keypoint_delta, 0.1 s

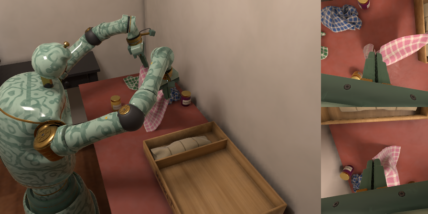R 25 661 966, 10 98 16, -84 17 -51, 2. L -75 593 1136, 32 95 6, 1 6 -100, 2. Base. Camera 906, 0 60 80, 100 1 0

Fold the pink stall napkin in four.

R492477509536495479528500479 L512504509504499501497500510 B500500500
